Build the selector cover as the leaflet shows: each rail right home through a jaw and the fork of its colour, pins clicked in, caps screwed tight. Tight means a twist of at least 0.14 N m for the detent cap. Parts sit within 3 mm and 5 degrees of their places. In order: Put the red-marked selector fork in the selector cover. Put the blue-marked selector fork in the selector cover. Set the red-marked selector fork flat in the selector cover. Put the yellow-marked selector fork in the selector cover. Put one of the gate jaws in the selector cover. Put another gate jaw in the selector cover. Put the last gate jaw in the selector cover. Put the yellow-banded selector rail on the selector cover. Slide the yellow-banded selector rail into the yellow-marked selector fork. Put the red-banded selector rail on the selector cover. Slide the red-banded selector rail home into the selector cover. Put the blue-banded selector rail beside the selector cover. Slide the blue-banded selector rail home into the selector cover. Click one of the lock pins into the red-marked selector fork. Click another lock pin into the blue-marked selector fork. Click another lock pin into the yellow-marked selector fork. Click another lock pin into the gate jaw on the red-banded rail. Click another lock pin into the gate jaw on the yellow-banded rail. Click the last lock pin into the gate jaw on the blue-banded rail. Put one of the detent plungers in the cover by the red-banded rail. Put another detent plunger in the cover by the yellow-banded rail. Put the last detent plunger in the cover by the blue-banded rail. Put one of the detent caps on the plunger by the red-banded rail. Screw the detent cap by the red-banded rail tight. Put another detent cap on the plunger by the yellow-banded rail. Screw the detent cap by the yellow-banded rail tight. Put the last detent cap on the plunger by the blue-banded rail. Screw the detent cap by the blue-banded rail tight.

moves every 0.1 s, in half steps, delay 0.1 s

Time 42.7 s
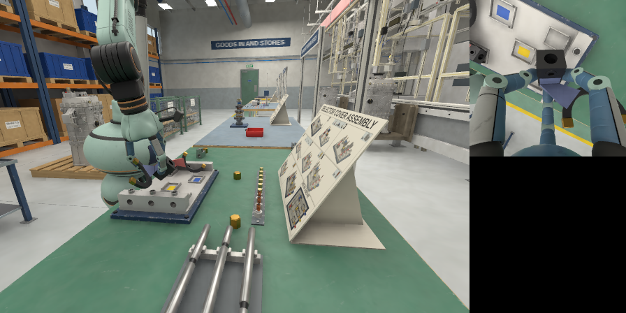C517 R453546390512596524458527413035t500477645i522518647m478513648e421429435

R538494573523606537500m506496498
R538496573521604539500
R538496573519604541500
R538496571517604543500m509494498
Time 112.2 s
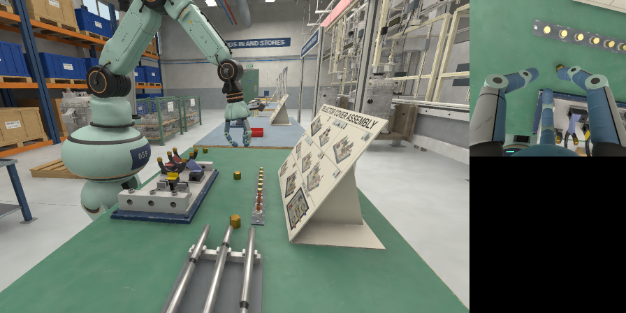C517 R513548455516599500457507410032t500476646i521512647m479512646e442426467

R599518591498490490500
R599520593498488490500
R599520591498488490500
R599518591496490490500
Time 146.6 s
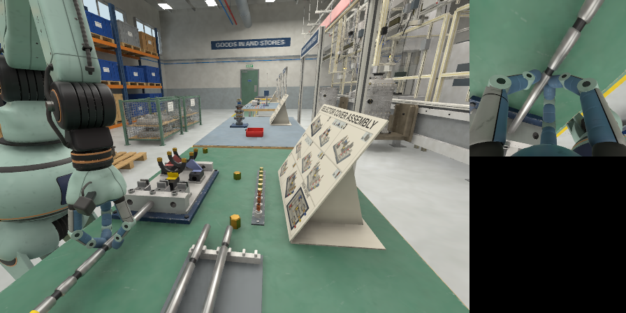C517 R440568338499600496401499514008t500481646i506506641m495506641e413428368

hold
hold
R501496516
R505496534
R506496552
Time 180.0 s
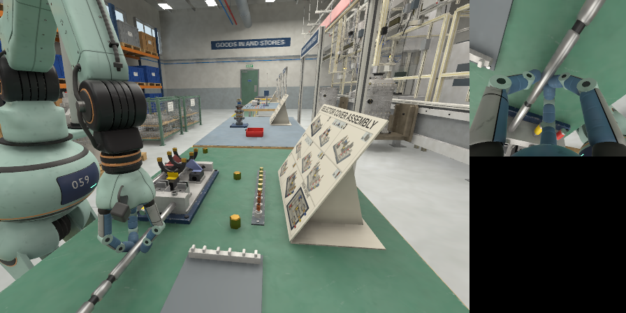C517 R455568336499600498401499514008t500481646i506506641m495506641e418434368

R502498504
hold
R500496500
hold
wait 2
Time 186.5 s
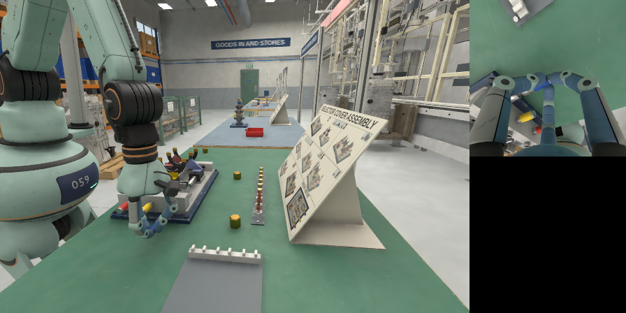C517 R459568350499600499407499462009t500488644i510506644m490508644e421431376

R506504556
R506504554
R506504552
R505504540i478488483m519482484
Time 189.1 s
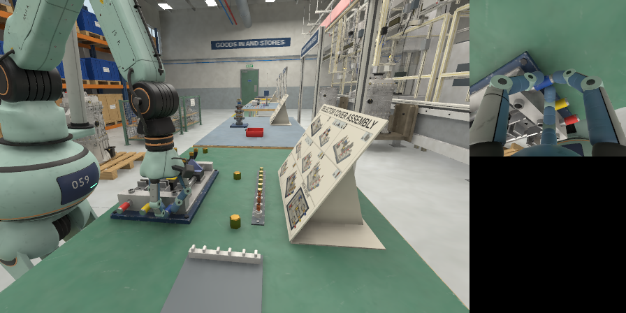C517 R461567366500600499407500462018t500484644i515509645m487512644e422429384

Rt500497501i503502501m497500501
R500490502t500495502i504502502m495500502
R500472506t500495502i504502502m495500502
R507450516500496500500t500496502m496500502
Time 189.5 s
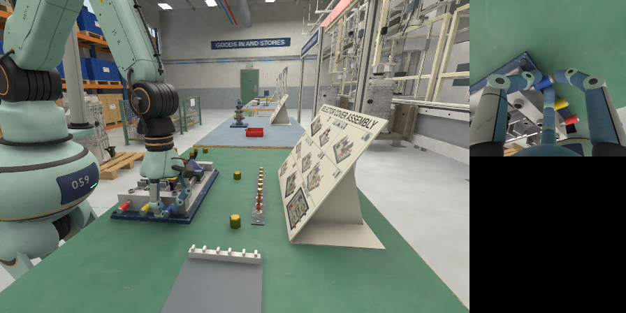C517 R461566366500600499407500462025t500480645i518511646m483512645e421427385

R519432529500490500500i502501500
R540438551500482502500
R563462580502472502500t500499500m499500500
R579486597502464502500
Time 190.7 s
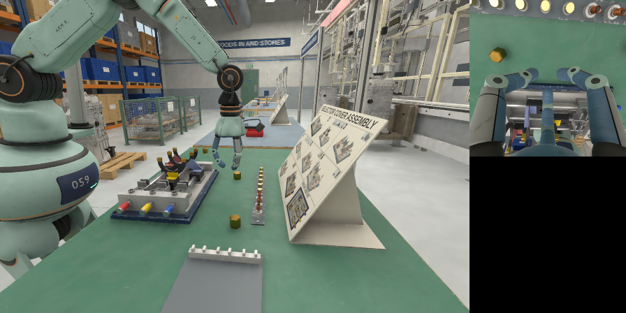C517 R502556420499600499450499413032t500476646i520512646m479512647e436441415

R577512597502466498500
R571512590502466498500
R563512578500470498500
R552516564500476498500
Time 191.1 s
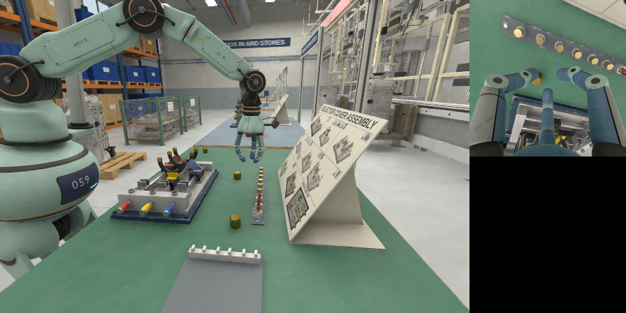C517 R517558440498600499474499403032t500476646i520512646m479512647e444458425

R542522551502482500500
R529524537502488500500
R517524521500492498500
R508516508500496498500
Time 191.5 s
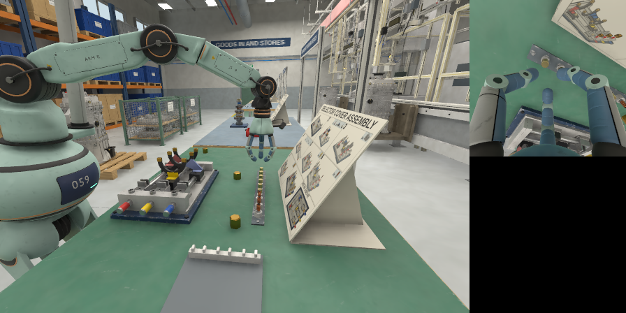C517 R525562450498600499486499401032t500476646i520512646m479512647e447472430

hold
R500502500
hold
Rt500501500m501499500
R500512500t500503499i497498499m504498498
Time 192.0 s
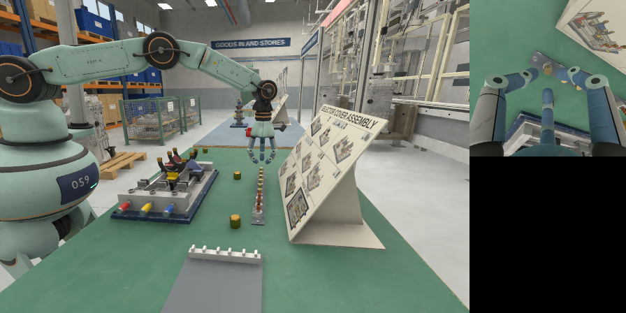C517 R526564451499600499488499401031t500476646i520512646m479512647e447473430

R498532502502502498500t500511496i487493495m514492494
R498542502t500504499i496497499m505497498
R500534500t500510496i487493494m513493494
R500520500t500500501i499500501m500500501
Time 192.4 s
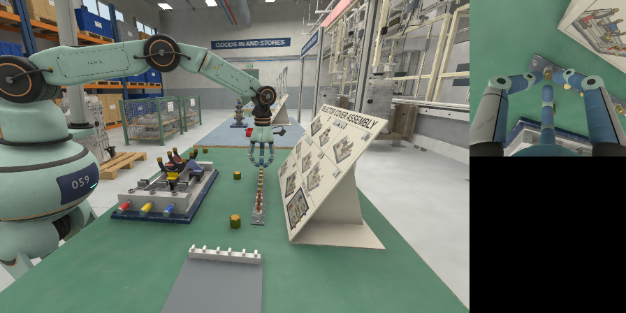C517 R525570451499600500487500401014t500483644i513507644m488507643e448477430

Rt500505498i492496497m507496497
Rt500493504i508505505m491506506
Ri510506505m489507506
Ri511507505m488508506
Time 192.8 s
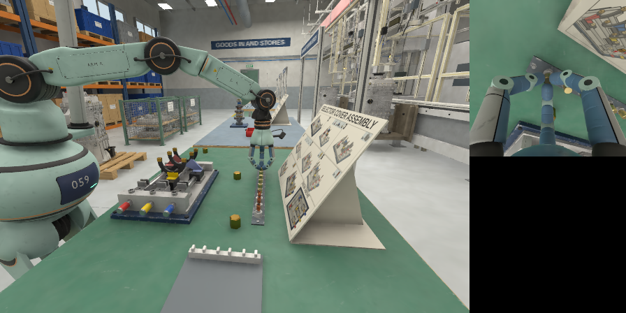C517 R525571451500600500487500401015t500483645i513507645m487507645e448477430

Ri503502501m497502501
Ri499499499m501499499
Rt500502500i496498499m504497499
Rt500506499i494497499m507496499
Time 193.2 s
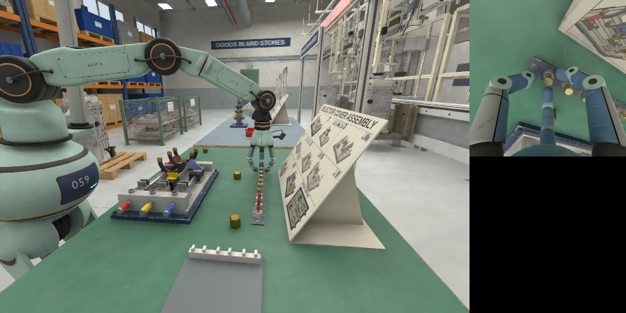C517 R525572451500600500487500401025t500480647i518510647m482510647e448477430

Rt500506499
Rt500506500i495497500m506497500
Rt500504500i496497500m505497500
Rt500505500i496497500m505497500
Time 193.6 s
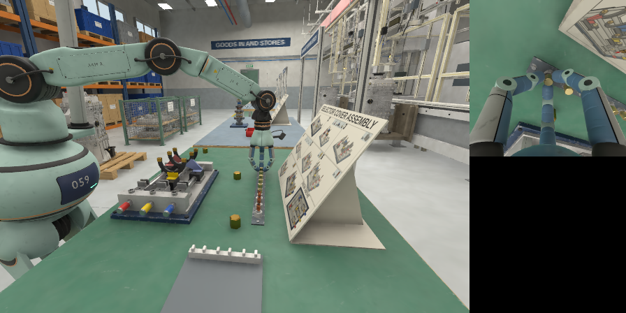C517 R525572451500600500487500401012t500487647i513508647m488507647e448477430

Rt500505498i493496497m507496496
Rt500513492i482490488m518490487
Rt500521486i473484479m527484478
R500496500t500523485i471484476m529484476
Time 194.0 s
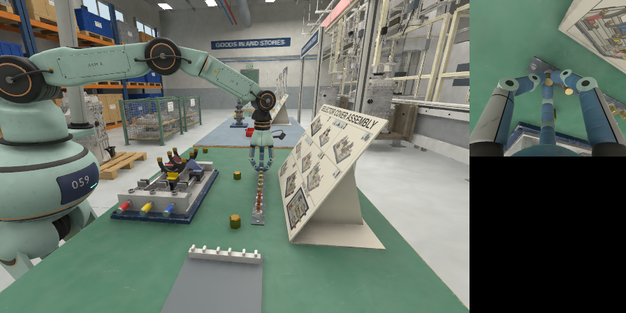C517 R525572451500600500487500401008t500489646i511506646m490506646e448477430

R500486500t500522486i472484477m528484477
R494476498500498500500i472484478
R484466497500496500500
R462458493500490500500
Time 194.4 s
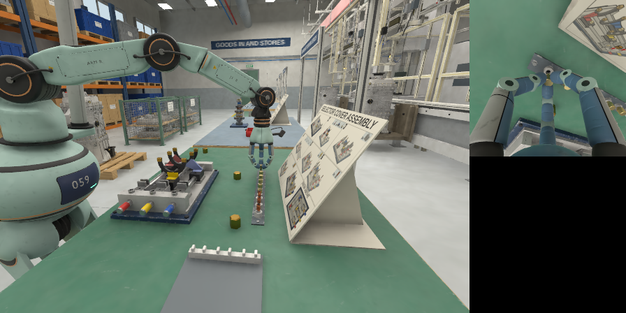C517 R524567451500600500488500401007t500490646i511506646m490505646e447471430

R436450490500484500500
R410444485500480500500
R393440480500476502500
R385440480500472502500
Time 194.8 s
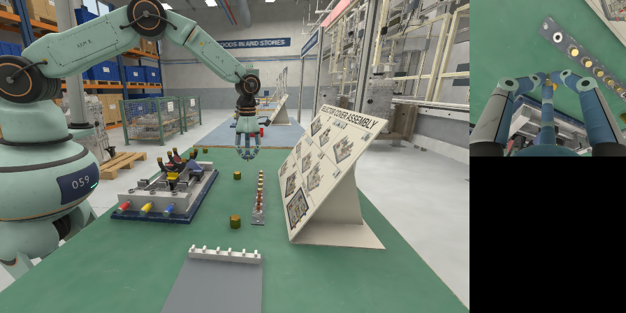C517 R506556447501600500502500400007t500490646i511506646m490505646e437445427

R383438480500472502500
R381438478498472504500
R383438478498472504500
R385438480500472504500
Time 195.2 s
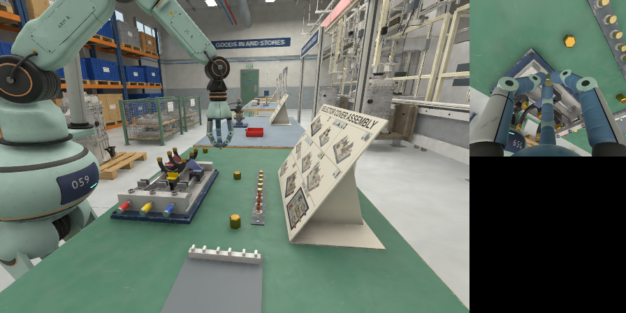C517 R480543443501600500524500403007t500490646i511506646m490505646e419422423

R385440480500472504500
R383442480500472504500
R381444478500472504500
R389476480500474504500
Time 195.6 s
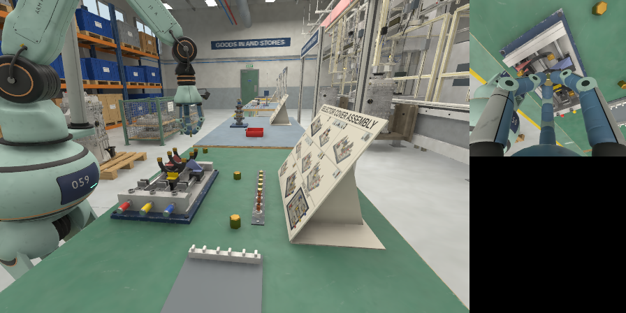C517 R455531438500600500543500410007t500490646i511506646m490505646e397407418

R403526483500478502500
R434568490500484502500
R470586495
R494584500
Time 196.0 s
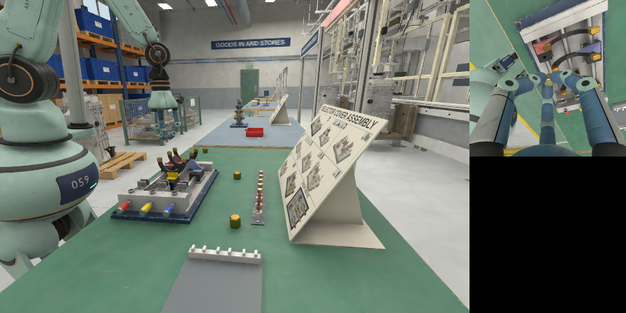C517 R440542435500600500554500416007t500490646i511506646m490505646e397407418

R500572500500500502500
R498554500
R498538500
R498520500
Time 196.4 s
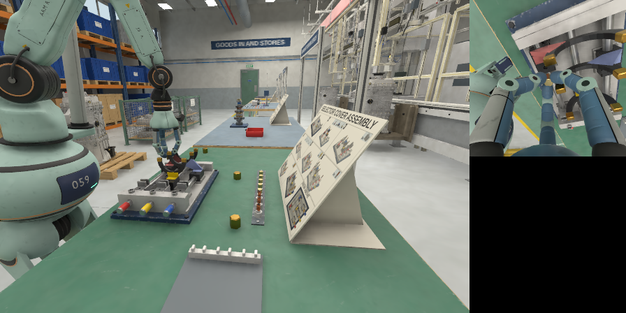C517 R440555435498600500554501416007t500490646i511506646m490505646e408413421

R500508500
hold
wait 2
R498502500
R494504502500500498500i472485478m529485478
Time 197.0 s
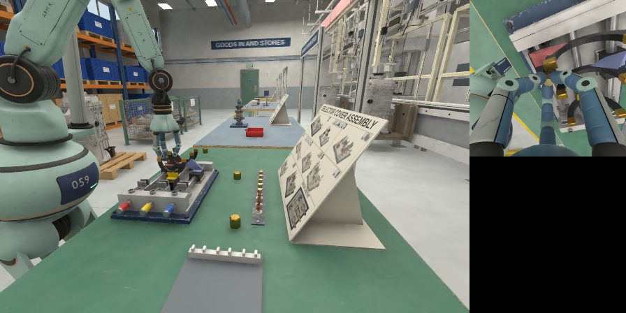C517 R440556435499600500554501416007t500490646i511506646m490505646e409414422

R494508502
R496510500500500498500
R498510500
R498510500
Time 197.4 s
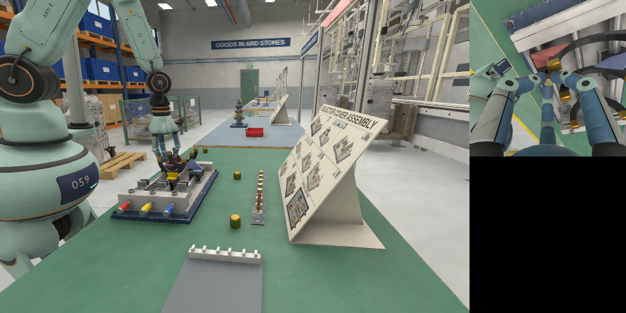C517 R439558435500600500554500416007t500490645i511506646m490506646e410415422

R500512500
R500512500
R500512500
R500510500
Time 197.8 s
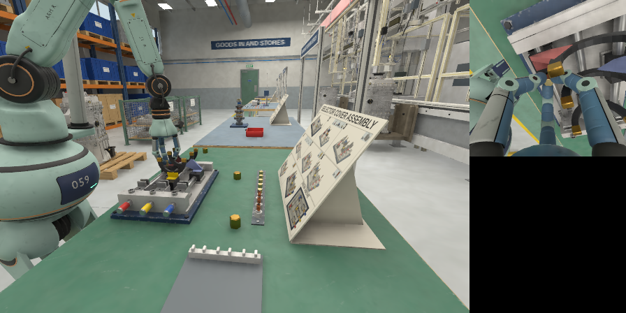C517 R439560435500600500554500416007t500490645i511506646m490506646e412416423

R500512500
R500514500
R500516500
R500518500
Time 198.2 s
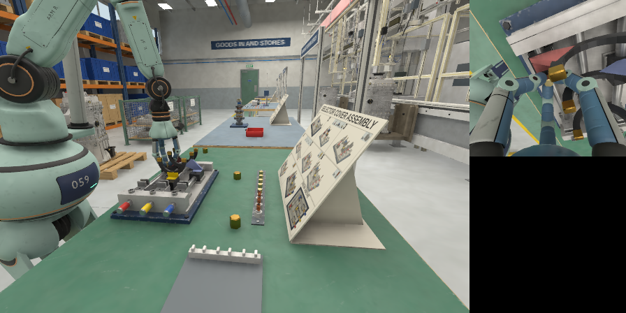C517 R439561436500600500554500416007t500490645i511507646m490506646e413417423

R500516500
Ri472484478m528484477
hold
hold
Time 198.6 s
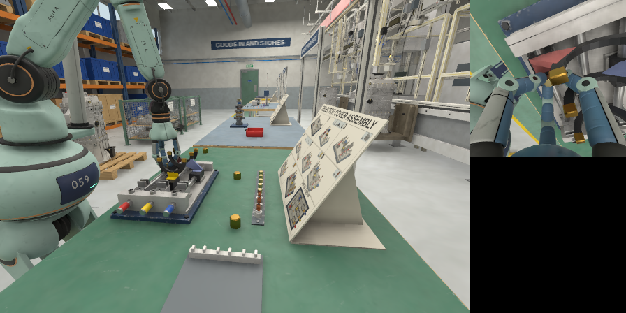C517 R439562436500600500554500416007t500490645i511506646m490506646e413418424

R502500500
hold
hold
hold
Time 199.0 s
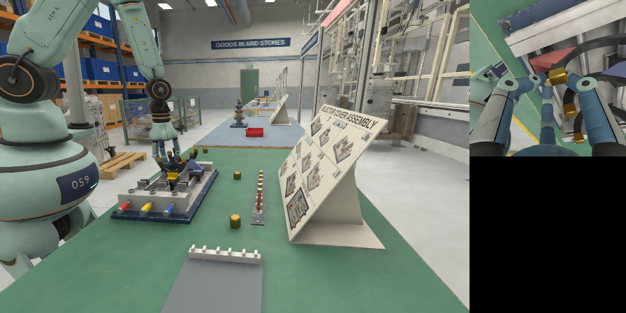C517 R439562436500600500554500416007t500490645i511506646m490505646e413418424

hold
R500500500
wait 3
Rt500515491i480488486m521488486
Rt500505498i494496497m507496497
Rt500499500i501501500m499501500
Rt500497500i502502500m498501500
Rm498501499
hold
R500498500
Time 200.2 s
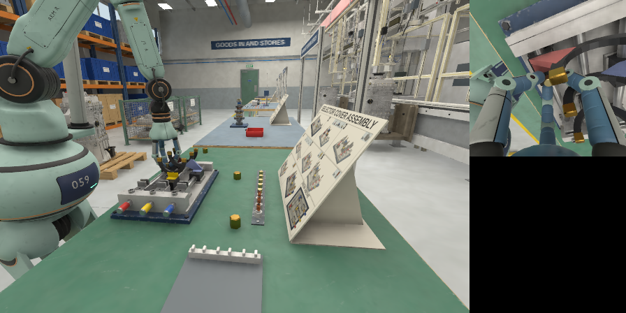C517 R439562436500600500554500416014t500486646i513508646m487507646e413418424

R500486500
R500468500
R502440500t500498500i501500500m499501500
R506416500t500498501m499501501
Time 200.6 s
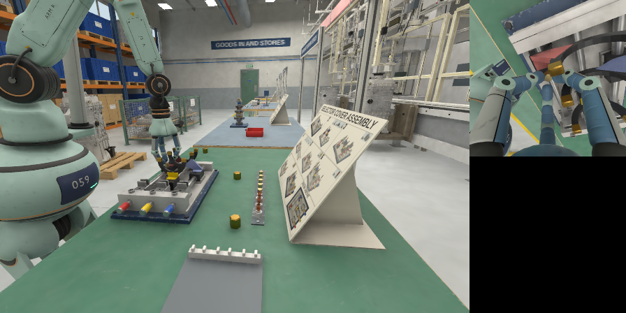C517 R439555436500600500554500416014t500486646i514508646m487507646e407413421

R520400501t500498501m499501501
R544404501500502500500
R582444505498506502500t500499500
R614486508498508502500
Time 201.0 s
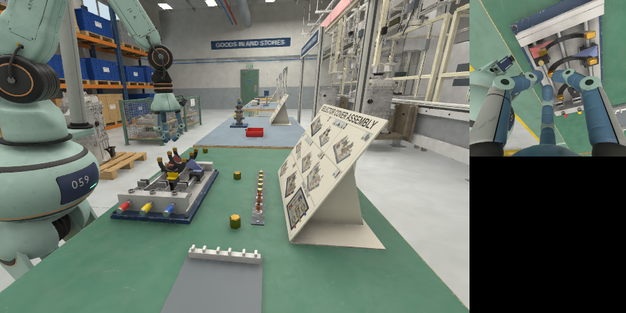C517 R449536436501600500552500415017t500484646i514508646m485508647e397407418

R624522508500506502500
R626536508500506500500
R622542508500508500500
R624544508500508498500
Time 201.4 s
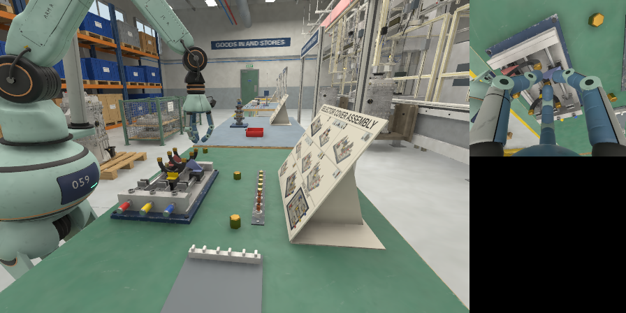C517 R475542438498600500547501412017t500483646i514508646m485508647e416420421

R624544508500506498500
R622542506500506498500
R618542506500508498500
R612542506498506498500
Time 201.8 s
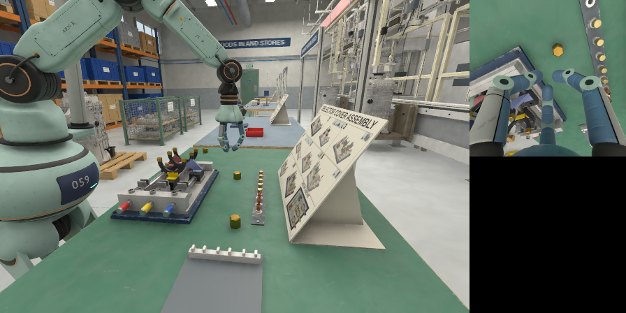C517 R501551440498600500543501410017t500483646i514508646m485508647e434439423

R600540507498506498500
R586538505
R568538504500504496500
R550536502
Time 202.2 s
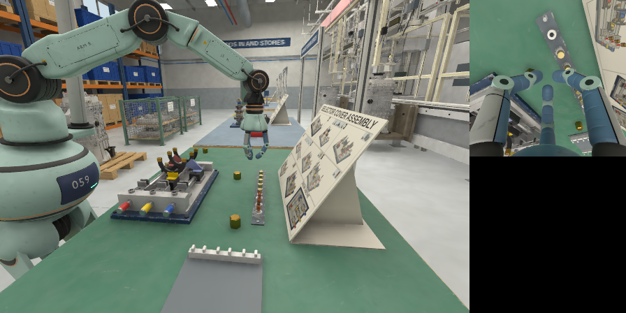C517 R520559442498600499540500408017t500483646i514508646m485508647e444460425

R530532501500502498500
R514524500
R506514500
hold
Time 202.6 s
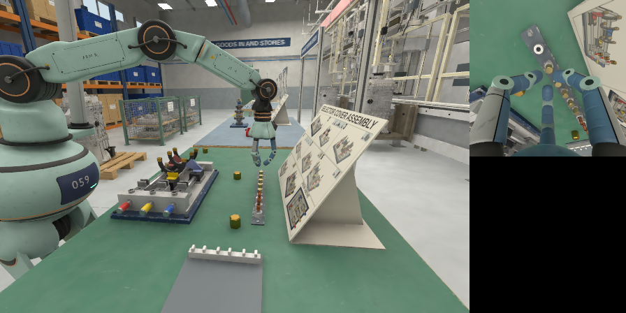C517 R524564442498600499539500408017t500483646i514508646m485508647e447468425

R500502500
hold
R500506500t500497500i503502500m497502500
R500522500502502498500
R500538498
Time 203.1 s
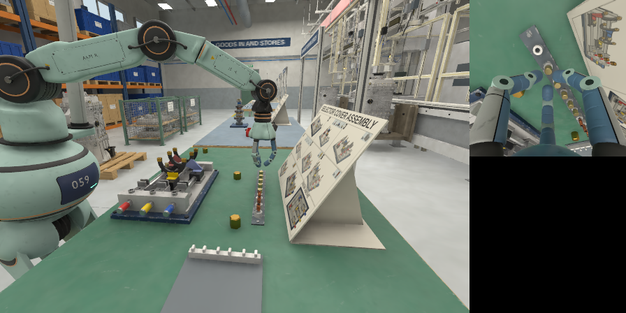C517 R524565442499600500539500408021t500481646i516509646m484509647e447469425

R500540498500502498500
R500530500500500498500
R498516502
hold
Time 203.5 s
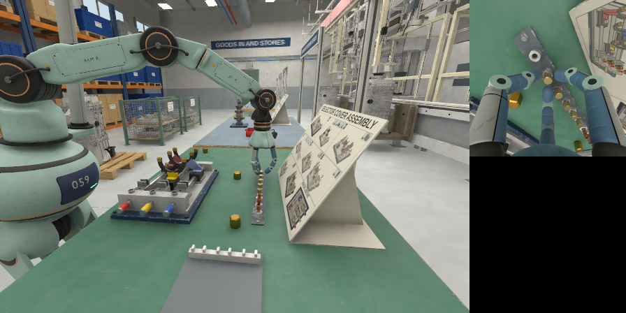C517 R524572442500600500538500408024t500480646i517510646m483510647e448472425

hold
hold
Rt500505500i497498500m504498500
hold
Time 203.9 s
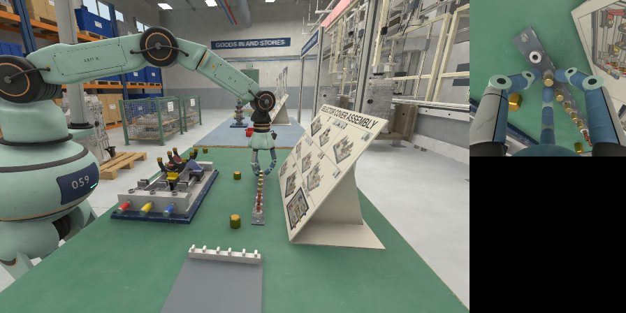C517 R524572442500600500538500408022t500481646i517510646m483510647e448472425

Rt500505500i497498500m504497500
Rt500505500i497498500m504497500
Rt500504500i497498500m505497500
Rt500505500i497498500m505498500
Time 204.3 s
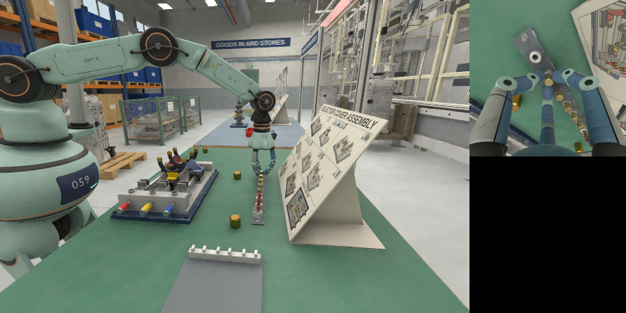C517 R524572442500600500538500408012t500488647i513508646m488507647e448472425

Rt500501499i499499499m502499498
Rt500510494i487493492m514492491
Rt500518488i477487483m524486482
Rt500523485i472484478m528483477
